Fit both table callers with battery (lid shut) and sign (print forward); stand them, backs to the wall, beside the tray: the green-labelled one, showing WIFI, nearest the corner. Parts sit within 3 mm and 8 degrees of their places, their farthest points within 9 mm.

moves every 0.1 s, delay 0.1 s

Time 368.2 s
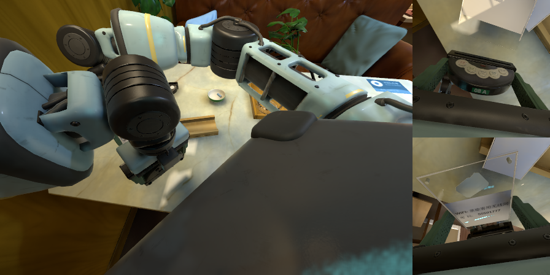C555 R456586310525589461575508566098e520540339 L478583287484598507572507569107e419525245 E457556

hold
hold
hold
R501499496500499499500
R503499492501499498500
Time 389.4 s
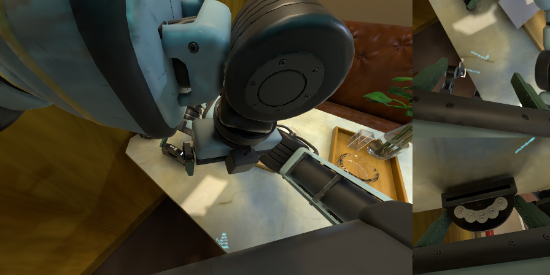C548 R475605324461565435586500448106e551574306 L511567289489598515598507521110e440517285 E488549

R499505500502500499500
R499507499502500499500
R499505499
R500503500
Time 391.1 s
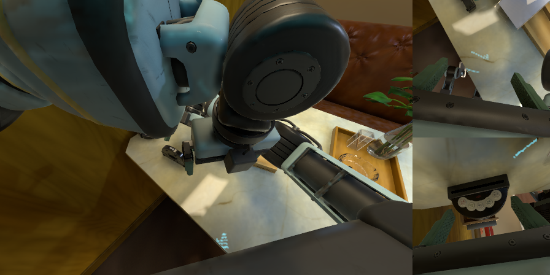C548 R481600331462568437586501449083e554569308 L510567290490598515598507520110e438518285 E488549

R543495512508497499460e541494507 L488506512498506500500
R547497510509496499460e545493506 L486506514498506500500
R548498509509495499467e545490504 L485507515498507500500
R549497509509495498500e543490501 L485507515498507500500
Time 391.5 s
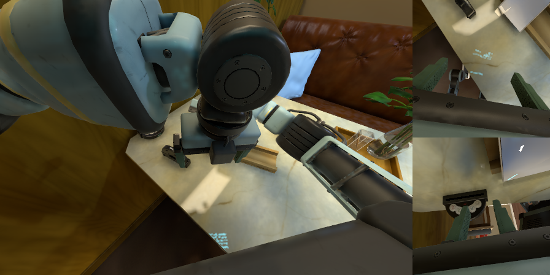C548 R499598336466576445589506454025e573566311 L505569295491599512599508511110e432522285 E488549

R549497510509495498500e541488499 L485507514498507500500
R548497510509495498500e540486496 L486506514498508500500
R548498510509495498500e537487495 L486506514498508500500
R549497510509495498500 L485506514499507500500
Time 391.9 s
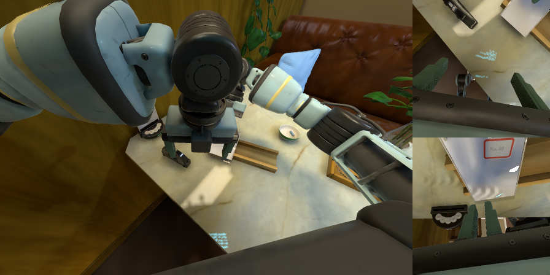C548 R520596340472584453592509462014e590561309 L499572301492599510600508499110e426525285 E488549

R549498510509495498500 L485507514499507500500
R548497509509495498500e533488490 L485507515498507500500e487504497
R549498508508494497500e532485489 L485507515498507499500
R549498508509494497500e532486487 L485506515498508499500
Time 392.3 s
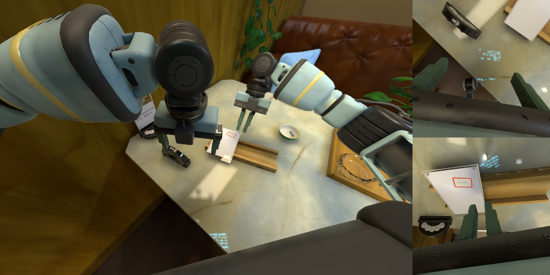C548 R541596344478590463595511470014e604556305 L492575308494599508599507488110e420528283 E488549

R549500507509495497500 L484507515498508500500
R549499507508495497500 L484507516498508500500
R549499507508494497500 L485507516498508499500
R549498508508494497500 L484507516499508499500
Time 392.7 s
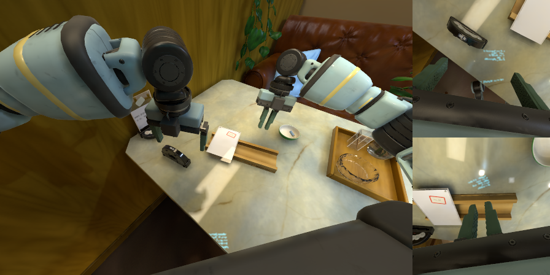C548 R563595347484595474597510479014e617553298 L486578314496600505597505476110e416531283 E488549

R549498507508494496500 L484507515499508500500
R549499507508495496500e522492483 L484507515498508500500
R548499507508495496500e522492481 L485507515498508499500
R543502506508494496500 L487510513499508499500
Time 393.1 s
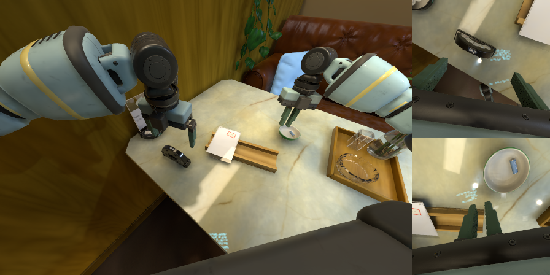C548 R584594350491598485599507489014e626551291 L479581321497600503593504464110e413534282 E488549

R534507505508494496500 L489515510499508499500
R521514504508494496500 L494520507498508499500
R510519503507495496500 L497523503498508499500
R503517502505496497500 L499520501499507499500
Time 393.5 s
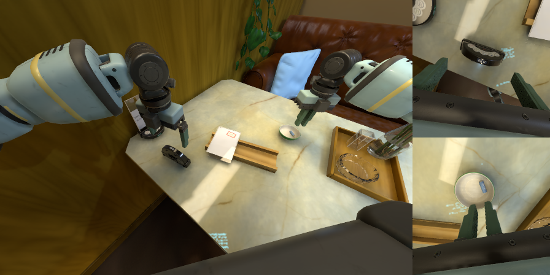C548 R596598352497600496600502498014e632551285 L475588325499600501588501453110e411539281 E488549

R501511501503498498500 L500513500500505499500e498504499
R500505501502499499500 L501506500500502500500
hold
L500500500
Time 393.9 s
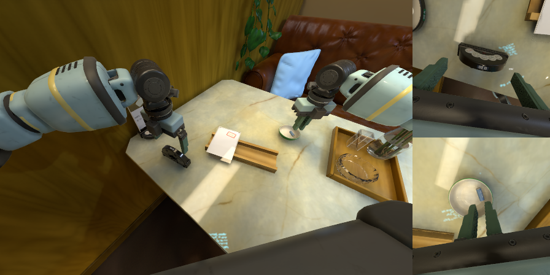C548 R597603353500600500600500502014e632552284 L475593325500600500585500448110e411541282 E488549

hold
R499501500
R497507502500498500500
R495513504500495500500
R494517505500495500500
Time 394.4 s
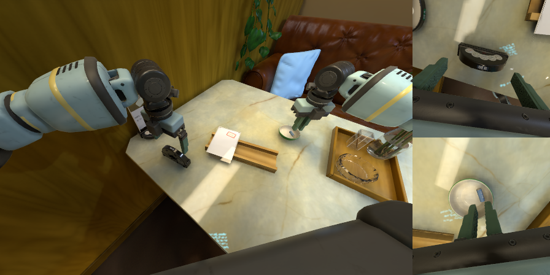C548 R596605354500600500600500504014e631553285 L475593325500600500585500448110e411541281 E488549

R495517504500496500500
R497513502
R499507501500499500500
R497503500
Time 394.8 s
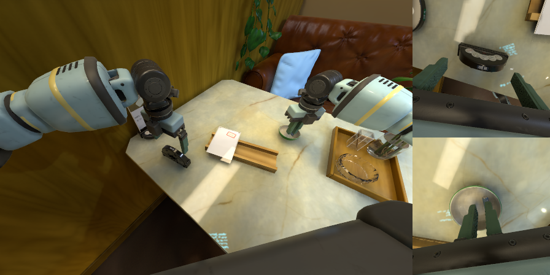C548 R594611355500600500600500509014e630555286 L475593325500600500585500448110e411541281 E488549

R493501500
R491501499
R493500499
R498495498
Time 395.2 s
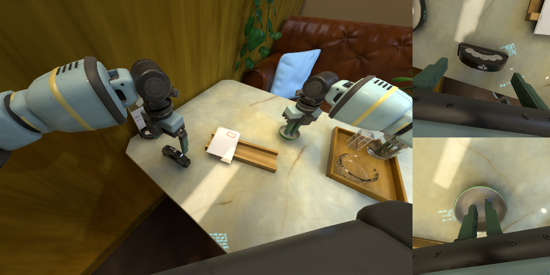C548 R592611355500600500600500509014e629556287 L475593325500600500585500448110e411541281 E488549

R503489497
R508484496
R510485495
R507491497
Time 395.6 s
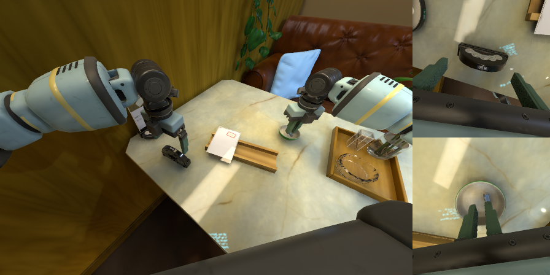C548 R593607353500600500600500509014e631554285 L475593325500600500585500448110e411541281 E488549

hold
R500500500
hold
R500501500 L500501500
R500506503 L501507499
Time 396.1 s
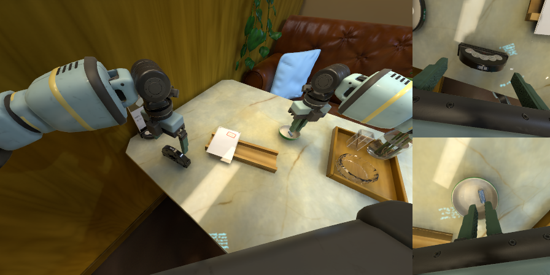C548 R595605353500600500600500509014e632554285 L475593325500600500585500448110e411541281 E488549

R500511506 L502515499
R500514505 L502524499
R501515503 L502530499
R500512501 L501528500
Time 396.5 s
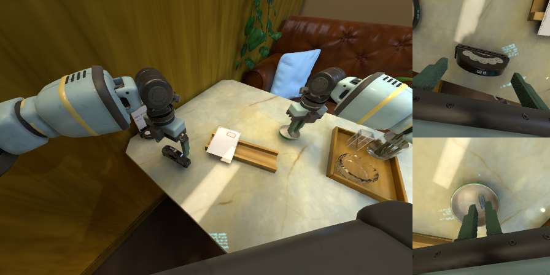C548 R595610354500600500600500509014e630556286 L476601324500600500585500448110e411546282 E488549

R500508500 L500522500
R499503500 L500514500
R499501500 L500508500
R498501500
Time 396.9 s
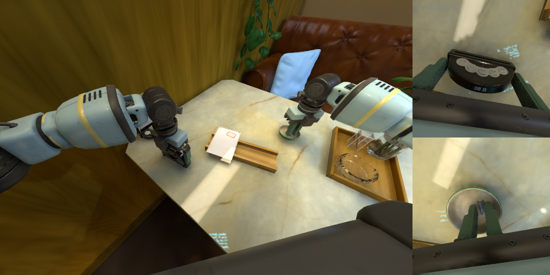C548 R595613355500600500600500509014e630556286 L476609324500600500585500448110e412550281 E488549

hold
R499501500500500500486 L500501500500500500460
L500501500500500500460
L499501500500500500490
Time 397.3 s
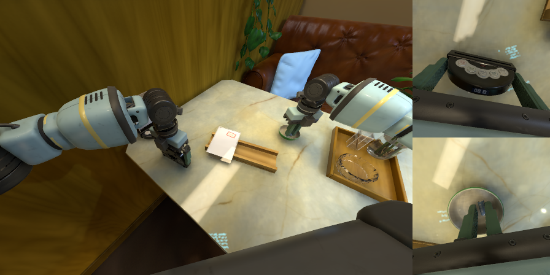C548 R594613355500600500600500509009e630557286 L476609325500600500585500448107e412550282 E488549

L499501500500500500490
L500501500500500500490
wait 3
R500495500500501500500 L499493497500502501500
R500487500499503499500e500492502 L498483493501504501500e494487498
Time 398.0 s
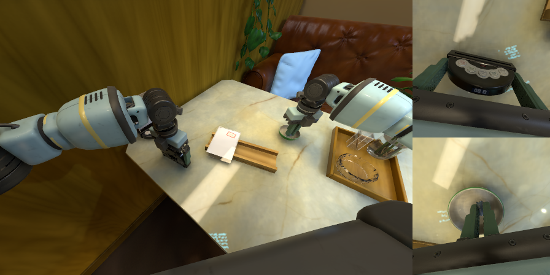C548 R594613354500600500600500509009e630556286 L476609324500600500585500448107e411549281 E488549

R500477499497505498500 L497468488503506501500e491479497
R497471498496507498500 L496460484503508502500e489476495
R489472496496509498500 L498464485504511503500
R481476494496509497500 L501475489504514503500
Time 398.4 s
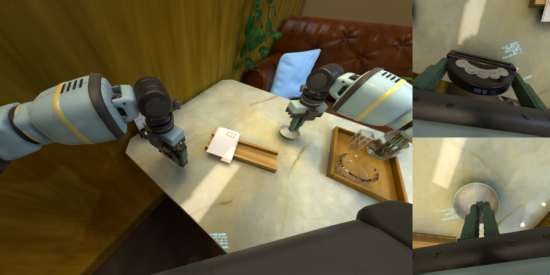C548 R593603354502600496600498500009e628552289 L475596319498600505579505439107e407540280 E488549

R473481493495509497500 L503486493505516504500
R468483492495510497500 L505492495505517505500
R465485491496510496500e482494516 L506494496505518506500
R465484491496509496500e481488516 L507494496505518506500
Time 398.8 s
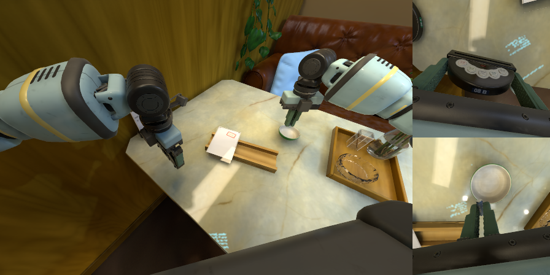C548 R581595351506599489599493486009e621550295 L476590316493599513562514423107e408537280 E488549

R465484491496509496500e481483515 L506494496505517506500
R465484491496509496500e480478515 L506494496505517507500
R465485491496509496500e478477514 L506494496505517507500e508490503
R466484492496510496500e476476513 L506493496504517507500e507487502
